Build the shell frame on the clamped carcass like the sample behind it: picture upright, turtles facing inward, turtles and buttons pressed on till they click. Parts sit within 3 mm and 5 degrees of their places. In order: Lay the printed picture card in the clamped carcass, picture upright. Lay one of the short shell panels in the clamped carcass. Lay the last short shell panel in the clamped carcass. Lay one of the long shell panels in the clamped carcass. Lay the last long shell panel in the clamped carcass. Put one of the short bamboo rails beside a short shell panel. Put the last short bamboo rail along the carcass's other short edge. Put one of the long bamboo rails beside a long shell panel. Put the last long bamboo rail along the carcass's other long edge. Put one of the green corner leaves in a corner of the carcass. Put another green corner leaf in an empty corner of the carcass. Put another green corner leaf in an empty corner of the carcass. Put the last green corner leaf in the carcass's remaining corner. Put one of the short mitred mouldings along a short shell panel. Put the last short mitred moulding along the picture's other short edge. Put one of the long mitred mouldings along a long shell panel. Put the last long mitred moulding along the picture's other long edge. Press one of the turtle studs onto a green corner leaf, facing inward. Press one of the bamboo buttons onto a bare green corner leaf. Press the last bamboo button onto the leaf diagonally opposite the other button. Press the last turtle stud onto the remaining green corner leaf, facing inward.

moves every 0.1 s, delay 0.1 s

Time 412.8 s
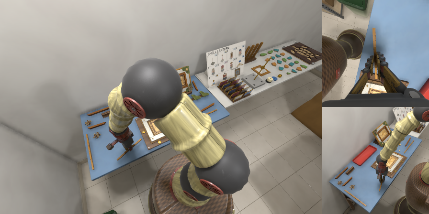C554 R455706328499600499424500565008e498547298

R526492542501457499500
R526497542501457499500
R526499541501457499500
R526500540501458499500
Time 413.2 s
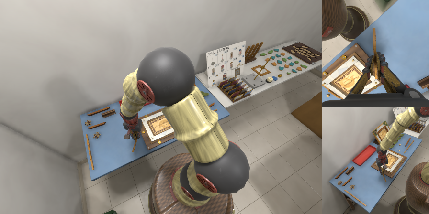C554 R465703345500600499400500510008e504545304

R523502536501463500500
R519505529501470500500
R513508518501480500500
R507509509501489499500
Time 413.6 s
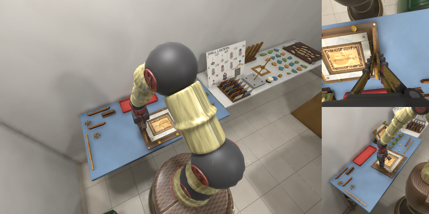C554 R474705358500600499408499462008e507547311

R503508503
R501505501501499500500
R501502499
hold
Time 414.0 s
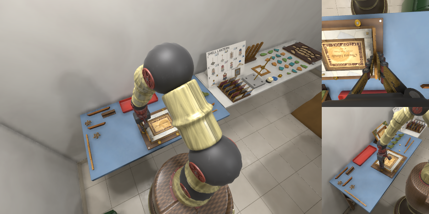C554 R475708359500600500410500456008e506550314

hold
hold
R501502500
R501505500
R502506500
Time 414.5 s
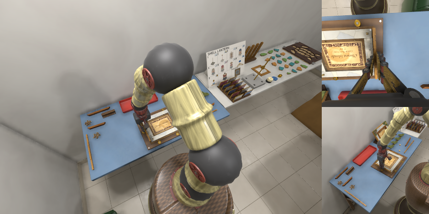C554 R475709359500600500410500456008e505550315

R502504500
R502503500
R502502500
R503501500
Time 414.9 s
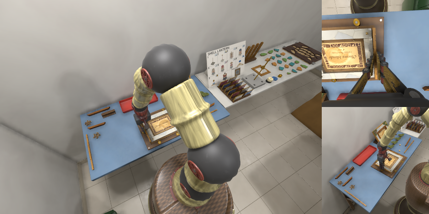C554 R475712359500600500410500456008e505551316

R503501500
R502502500
R501502500
R501502500
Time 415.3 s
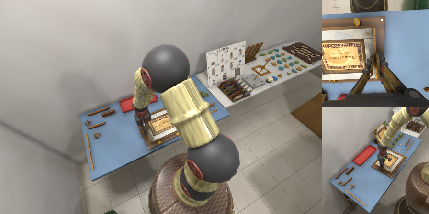C554 R475713360500600500410500456008e504552317

R501502499
hold
hold
R502500500500500500510
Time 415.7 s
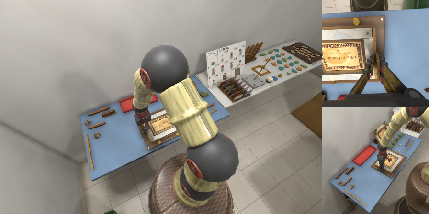C554 R475714360500600500410500456008e504553318

hold
hold
hold
hold
hold
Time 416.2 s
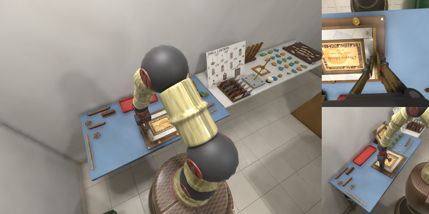C554 R475714360500600500410500456012e504553318

R501500499
hold
hold
hold
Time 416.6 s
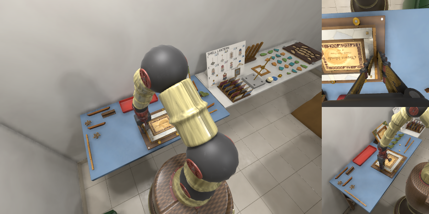C554 R475714360501600500410500456017e504553318

R502496499
R500491499
R493484496
R482481491500500500510
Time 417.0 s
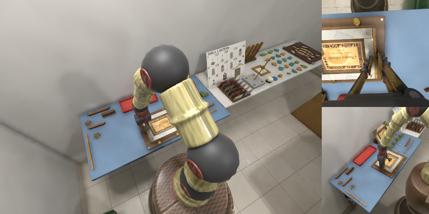C554 R475712360501600500410500456018e504552317

R466482485500499500500
R453487479
R445492476
R442496475
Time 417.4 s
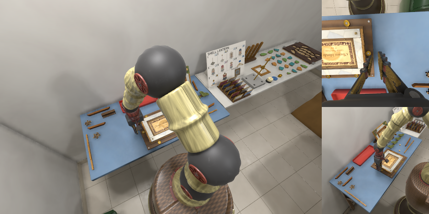C554 R462706354501600500410501456019e500549311

R442498474499499501500
R442499474
R442499474
R441498474500499501500
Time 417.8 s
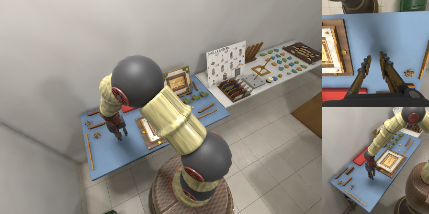C554 R438706344502600500411502455028e489552306

R441499474
R441499474
R442498474499499502500
R444499475
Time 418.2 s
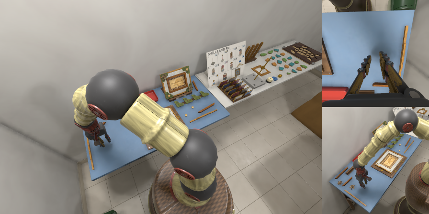C554 R414706334502600501411502454028e475558302

R451502478
R460506482
R474510489
R488512495
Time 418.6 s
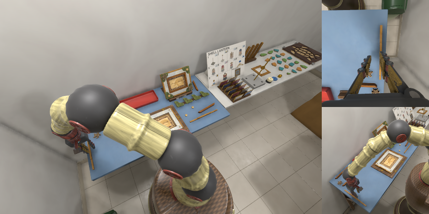C554 R393707325501600500412501453028e464565299

R498510498
R501506500
hold
R501500500500499500500
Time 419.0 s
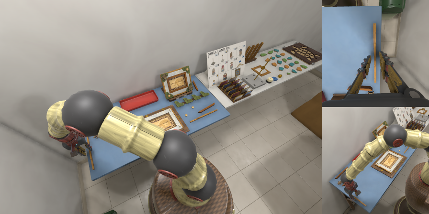C554 R389712323501600500411501453028e461568299

hold
R501499499500500500500
R502499500
R502502500500502500500
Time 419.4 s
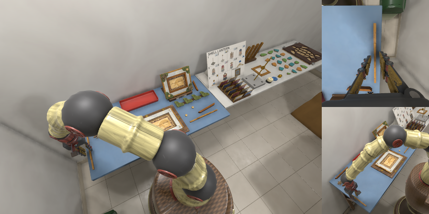C554 R389712324501600500412501453028e460569299

R502506501500503500500
R501510500
R501512500
R501510499
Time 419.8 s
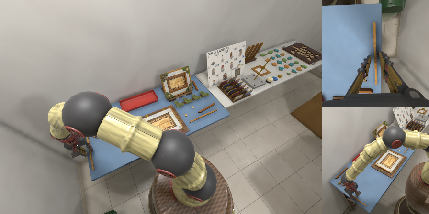C554 R389715324501600500411501455028e459571299

R502506499
R501501500
hold
R501498500500500501472
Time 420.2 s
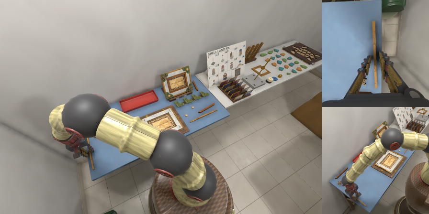C554 R390719324501600500411501455028e458573300

hold
R502498500500500500500
hold
hold
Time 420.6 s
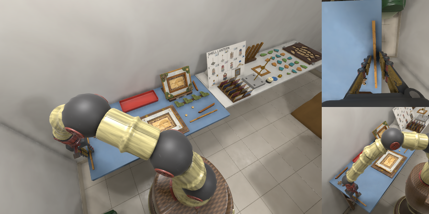C554 R389719324501600500411501455026e458573300

R501498499
hold
hold
hold
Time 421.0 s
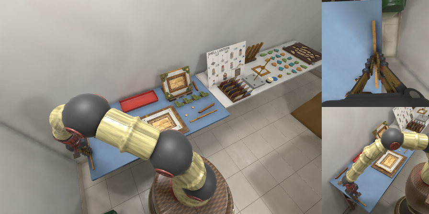C554 R389719324501600500411501455008e458573300

hold
hold
hold
R501493500
R503488500
